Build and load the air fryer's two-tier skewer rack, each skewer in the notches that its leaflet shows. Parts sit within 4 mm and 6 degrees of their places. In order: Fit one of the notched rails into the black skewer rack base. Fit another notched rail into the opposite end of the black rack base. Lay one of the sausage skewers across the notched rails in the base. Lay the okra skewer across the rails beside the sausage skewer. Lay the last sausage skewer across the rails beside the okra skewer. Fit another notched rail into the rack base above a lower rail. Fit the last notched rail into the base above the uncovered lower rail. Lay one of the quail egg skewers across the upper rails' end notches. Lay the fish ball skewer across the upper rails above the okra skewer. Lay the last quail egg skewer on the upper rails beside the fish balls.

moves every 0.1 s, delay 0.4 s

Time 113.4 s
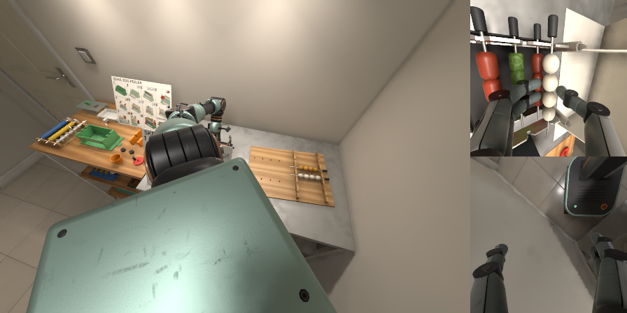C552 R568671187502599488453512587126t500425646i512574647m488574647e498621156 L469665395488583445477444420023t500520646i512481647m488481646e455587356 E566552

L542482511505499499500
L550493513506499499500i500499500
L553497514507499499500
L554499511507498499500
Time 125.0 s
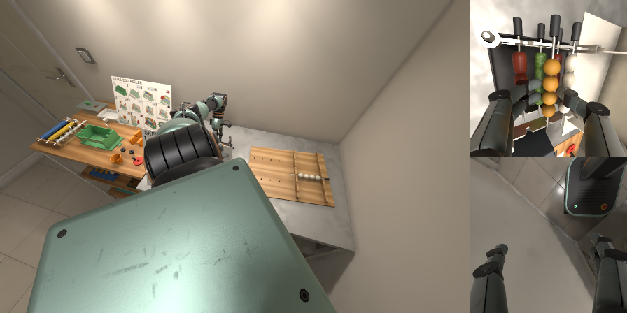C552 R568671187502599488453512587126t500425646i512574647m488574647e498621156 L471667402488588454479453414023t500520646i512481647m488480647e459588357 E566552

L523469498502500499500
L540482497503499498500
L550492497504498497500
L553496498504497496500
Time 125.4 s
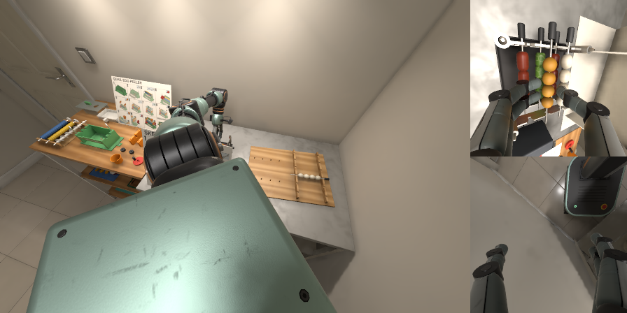C552 R568671187502599488453512587126t500425646i512574647m488574647e498621155 L473657405489588455478453414023t500520646i512481647m488480647e456581359 E566552

L553498499503495496500
L552498498503494497500
L552497496503494498500
L551497495503494498500
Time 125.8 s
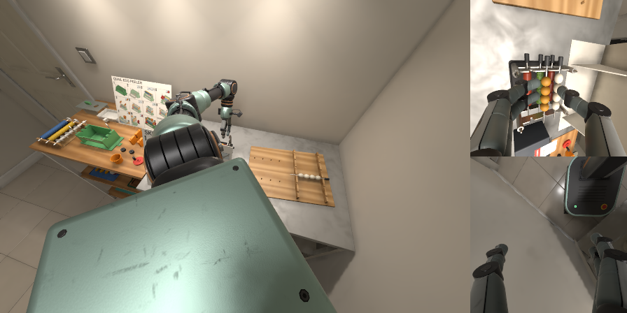C552 R568671187502599488453512587126t500425646i512574647m488574647e498621156 L491651405492591459478458412027t500522646i512479647m488478647e460583359 E566552

L552497493503494499500
L550497491503495500500
L551497488503495500500
L550498486504496501500
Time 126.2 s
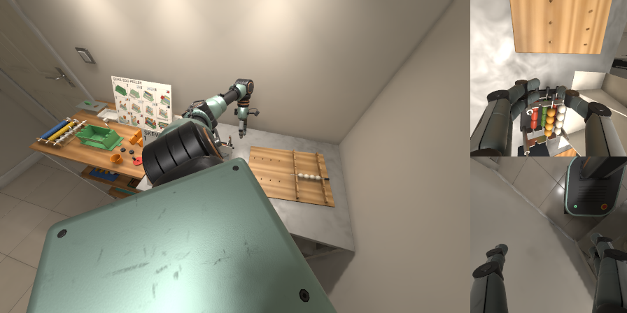C552 R568671187502599488453512587126t500425646i512574647m488574647e498621156 L514650404499593463485463408027t500522646i512479647m488478647e475590358 E566552

L549498483505498502500
L548498481506499502500
L548499478507499502500
L548499475508500503500
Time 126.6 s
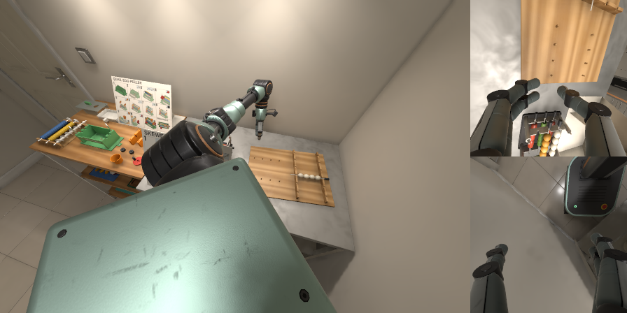C552 R568671187502599488453512587126t500425646i512574647m488574647e497621156 L537649400502594467492467406027t500522646i512479647m488478647e491594355 E566552

L545500473510501503500
L543501470511502502500
L541502466512502501500
L538501464512503500500
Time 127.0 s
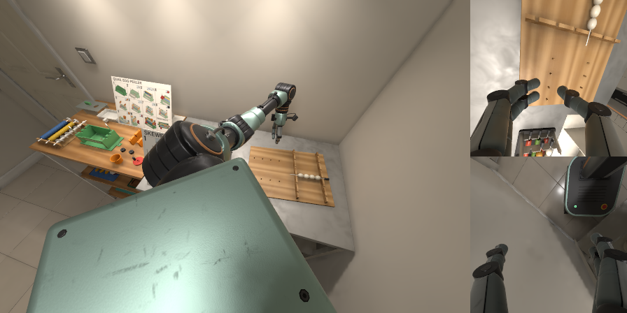C552 R568671187502599488453512587126t500425646i512574647m488574647e497621156 L558650392499597475495475403027t500522646i512479647m488478647e506598348 E566552

L535502460513503499500
L532503457514504498500
L526504454513504497500
L522506453512503496500
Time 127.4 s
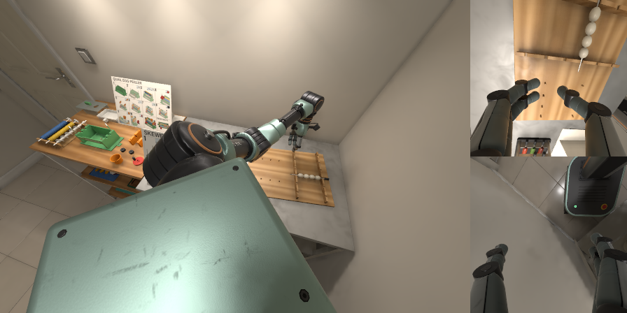C552 R568671187502599488453512587126t500425646i512574647m488574647e497621156 L579651378495600494492494401027t500522646i512479647m488478647e518604335 E566552

L514516462510503496500
L507525474506502497500
L503524487503501498500
L501517496
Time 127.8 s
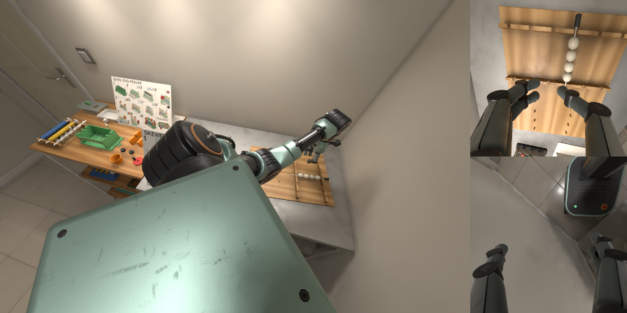C552 R568671187502599488453512587126t500425646i512574647m488574647e497621156 L591652361499599512487512402027t500522646i512479647m488478647e523613316 E566552

L499508500
hold
hold
L499499499
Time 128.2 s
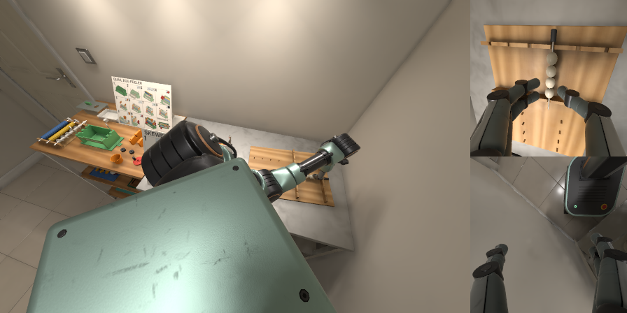C552 R568671187502599488453511587126t500425646i512574647m488574647e497621156 L595662352503598521486521403027t500522646i512479647m488478647e521617308 E566552

hold
hold
L499499501
hold
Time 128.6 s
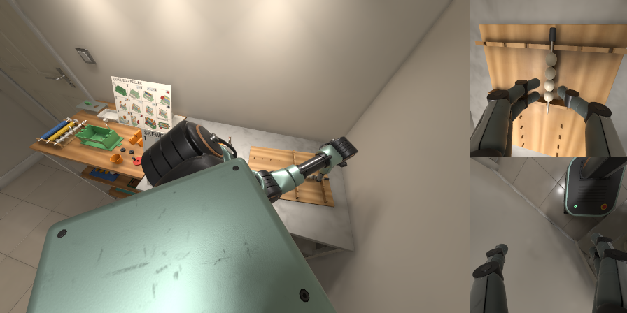C552 R568671187502599488453511587126t500425646i512574647m488574647e497621156 L595663352503598520486521403027t500522646i512479647m488478647e521617307 E566552

hold
hold
L499507503
L499515507
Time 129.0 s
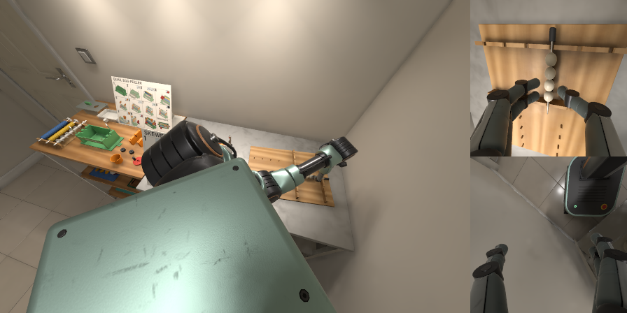C552 R568671187502599488453512587126t500425646i512574647m488574647e497621156 L595663352503598520486521403027t500522646i512479647m488478647e521617308 E566552

L499520507
L500521504t500495500i500505500m500504500
L499518502t500494500i500506500m500505500
L499513500t500494500m500505500
L499507499t500494500i500506500m500505500
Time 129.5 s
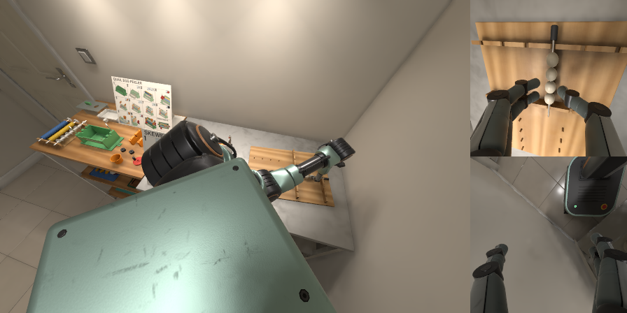C552 R568671187502599488453511587126t500425646i512574647m488574647e497621156 L595668354503598520485521403027t500522646i512479647m488478647e521617309 E566552

Lt500499499i500506500m500505500
Li500501499m500505500
Lt500495498i500503498m500502499
Lt500490497i500505498m500503498
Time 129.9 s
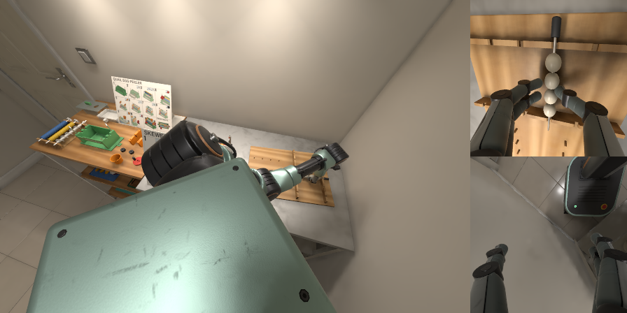C552 R568671187502599488453511587126t500425646i512574647m488574647e497621156 L595676355503598520486521403017t500517646i512484647m488483647e521617309 E566552

Lt500486495i500508497m500506497
L499497500t500486495i500509497m500508497
L499490500
L499480500t500488496i500510497
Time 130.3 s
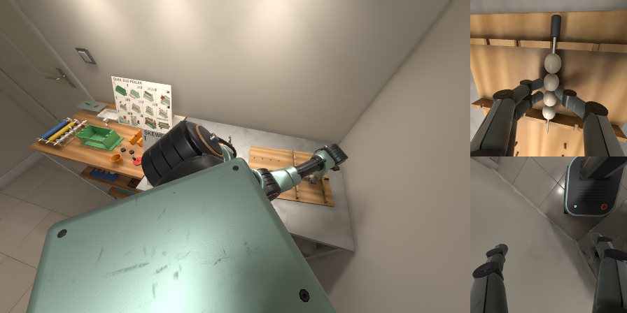C552 R568671187502599488453512587126t500425646i512574647m488574647e497621156 L595676355503598520486521403016t500517646i512485647m488485647e521617309 E566552

L499468500
L499458501
L496452506498500501500
L492454514496500503500
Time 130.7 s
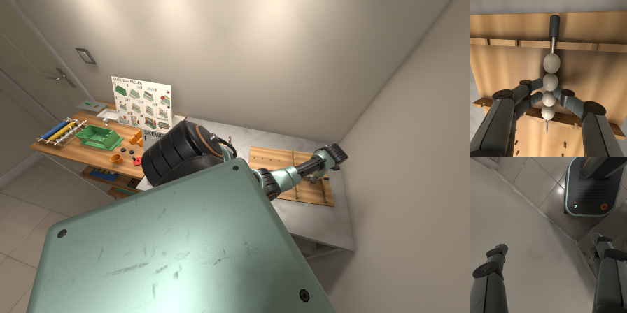C552 R568671187502599488453511587126t500425646i512574647m488574647e497621156 L595673355503598520486521403014t500515645i512485647m488484647e521617309 E566552

L483472529492500505500
L475491542489500506500
L469500547487500505500
L465500545487500504500
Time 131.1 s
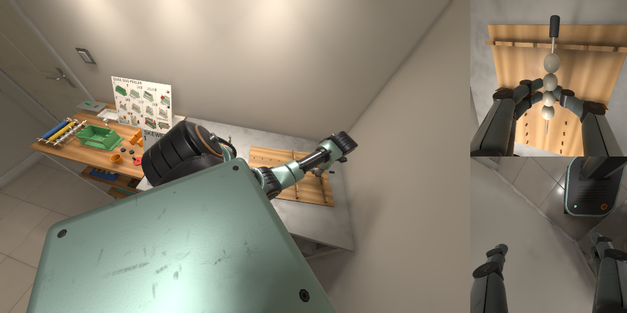C552 R568671187502599488453511587126t500425646i512574647m488574647e497621156 L593653358502598518485518403014t500515646i512485647m488484647e522614314 E566552

L461498541488500502500
L459497537488500500500
L456497534489500499500
L454498531490499499500
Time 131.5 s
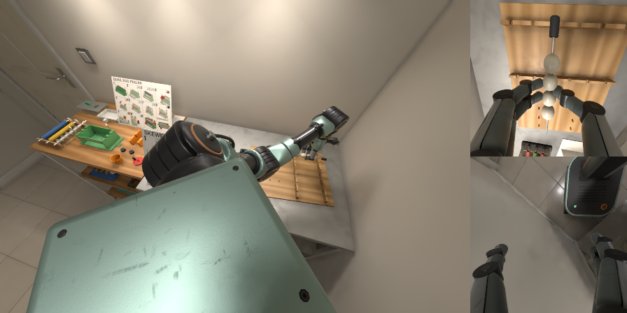C552 R568671187502599488453512587126t500425646i512574647m488574647e497621156 L582651374495600502484501401014t500515646i512485647m488484647e518606333 E566552

L453499527490499498500
L451500525491500497500
L449500522493500497500
L449499518494500498500
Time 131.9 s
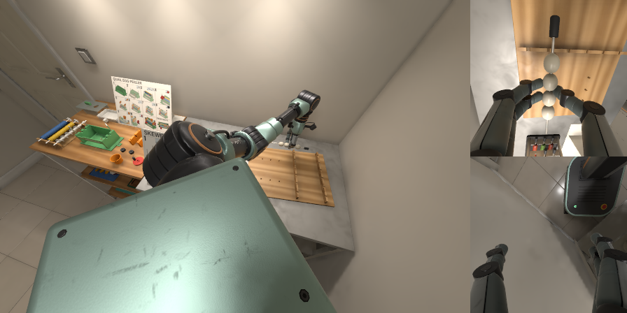C552 R568671187502599488453511587126t500425646i512574647m488574647e497621156 L564650390494599484484484403014t500515646i512485647m488484647e507599347 E566552

L447499516495501499500
L448499513496501499500
L447499510496502499500
L446499508497502500500
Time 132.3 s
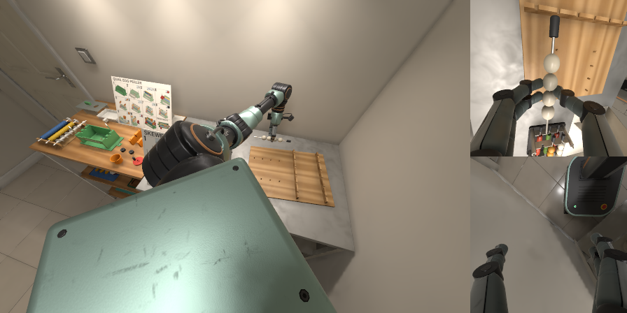C552 R568671187502599488453512587126t500425646i512574647m488574647e497621155 L543651400498596472484472405014t500515646i512485647m488484647e493594354 E566552

L446499506497502501500
L445499505498503502500
L446500503498504503500
L448500502498504503500
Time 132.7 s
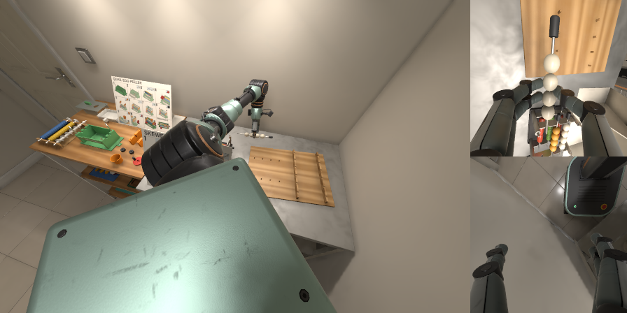C552 R568671187502599488453512587126t500425646i512574647m488574647e497621156 L520651406499594466481466408014t500515646i512485647m488484647e477590358 E566552

L450500503499503503500
L456501503500503503500
L467501502
L481500501500501501500
